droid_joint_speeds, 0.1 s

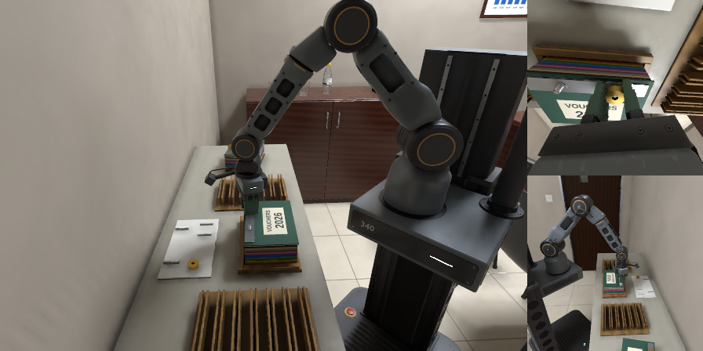R joints 51 34 113 0 33 156, 325 -326 101, 0 0 -100, -45 -89 0, 25. Torso joints 546. Base. Camera 785 213 569, -61 -64 -46, -72 69 -1

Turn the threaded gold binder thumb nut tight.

[0.00, 0.00, 0.00, 0.00, 0.00, 0.21, 0.57, 0.000, 0.000, 0.000, 0.00]
